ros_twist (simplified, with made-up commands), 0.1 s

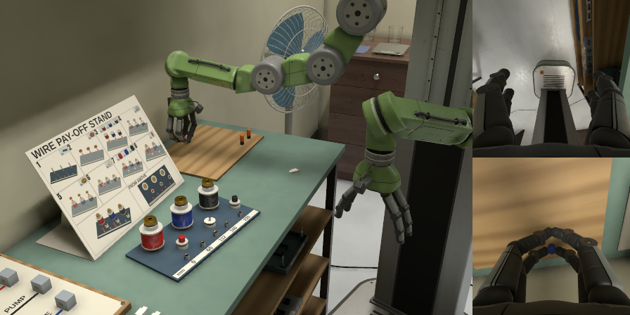R 261 -725 65, 0 -1 -100, 99 11 0, 0, tips 19 -4 146, 18 7 146, -18 14 146, -18 -12 146. L 387 35 125, 0 0 -100, 0 -100 0, 126, tips 18 74 147, 18 -74 147, -18 -74 147, -18 74 147. Base. Camera 1255 439 748, -65 -61 -45, -67 74 -3

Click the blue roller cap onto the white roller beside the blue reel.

right_twist: {linear: {x: 0.122, y: 0.190, z: 0.038}, angular: {x: 0.00, y: 0.00, z: 0.00}}
right_gripper: {position: 0.000}
right_thumb: {thumb_x: 0.000, thumb_y: -0.027, thumb_z: 0.010}
right_index: {index_x: 0.000, index_y: 0.035, index_z: 0.015}
right_middle: {middle_x: 0.000, middle_y: 0.030, middle_z: 0.015}
right_ring: {ring_x: 0.000, ring_y: -0.035, ring_z: 0.015}
left_twist: {linear: {x: 0.000, y: 0.000, z: 0.000}, angular: {x: 0.00, y: 0.00, z: 0.00}}
left_gripper: {position: 0.126}
left_thumb: {thumb_x: 0.000, thumb_y: 0.000, thumb_z: 0.000}
left_index: {index_x: 0.000, index_y: 0.000, index_z: 0.000}
left_middle: {middle_x: 0.000, middle_y: 0.000, middle_z: 0.000}
left_ring: {ring_x: 0.000, ring_y: 0.000, ring_z: 0.000}
cmd_vel: {linear: {x: 0.000, y: 0.000}, angular: {z: 0.00}}
